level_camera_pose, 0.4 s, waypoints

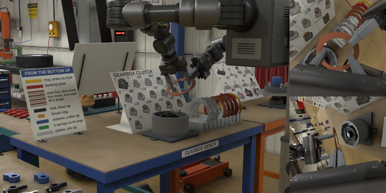R 199 207 1819, -62 50 -61, 36 86 35, 2. L 155 225 1778, 36 87 35, 91 -25 -32, 70. Camera 1268, 0 16 99, 100 0 0
R550552705438550439536586535002 L539556695536587535591475468070

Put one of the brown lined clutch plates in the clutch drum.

R550552705438550439536587535000 L539558695536587535591475468110
